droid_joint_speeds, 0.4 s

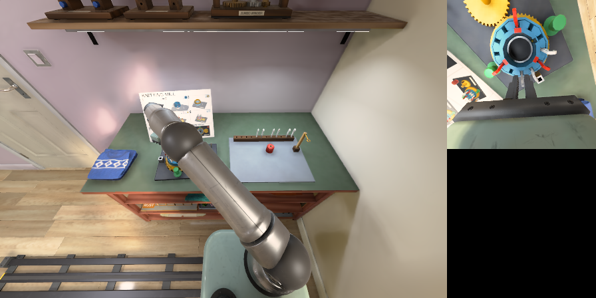R joints -51 56 -19 61 17 66 149, 540 450 114, -1 0 -100, -90 43 0, 12. Torso joints 517. Base. Head 0 50. Camera 10 150 724, 64 0 -77, 0 -100 0

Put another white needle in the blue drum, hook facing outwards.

[0.02, -0.10, -0.01, -0.04, -0.03, 0.14, -0.05, 0.89, 0.000, 0.000, 0.000, 0.000, 0.00, 0.00]
